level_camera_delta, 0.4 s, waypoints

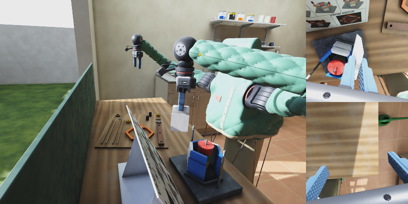R -125 169 1403, 0 100 0, -38 0 92, 110. L 113 220 601, 0 100 0, 12 0 99, 9. Camera 1344, 1 32 95, 100 -3 0

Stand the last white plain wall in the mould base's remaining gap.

R500500500500500500500 L604482394500450499491
